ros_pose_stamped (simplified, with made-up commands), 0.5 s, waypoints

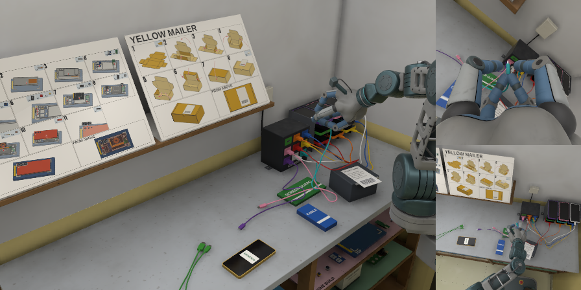R 58 -504 289, 4 -78 -62, -98 8 -16, 18, tips 0 -28 157, 28 0 157, 0 9 155, -10 0 157. Base. Camera 1111 219 854, -57 -67 -47, -76 65 -1
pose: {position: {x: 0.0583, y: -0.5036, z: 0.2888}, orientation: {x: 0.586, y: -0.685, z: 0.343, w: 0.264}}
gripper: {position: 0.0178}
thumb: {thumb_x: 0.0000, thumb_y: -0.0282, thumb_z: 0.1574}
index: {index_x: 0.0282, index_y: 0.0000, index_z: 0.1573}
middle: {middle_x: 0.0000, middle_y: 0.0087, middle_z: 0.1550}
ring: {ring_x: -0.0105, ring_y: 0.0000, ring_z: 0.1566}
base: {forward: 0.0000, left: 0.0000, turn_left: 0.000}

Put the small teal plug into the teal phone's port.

pose: {position: {x: -0.1321, y: -0.5352, z: 0.2550}, orientation: {x: 0.520, y: -0.687, z: 0.200, w: 0.467}}
gripper: {position: 0.0036}
index: {index_x: 0.0291, index_y: 0.0000, index_z: 0.1573}
middle: {middle_x: 0.0000, middle_y: -0.0023, middle_z: 0.1487}
ring: {ring_x: -0.0004, ring_y: 0.0000, ring_z: 0.1513}
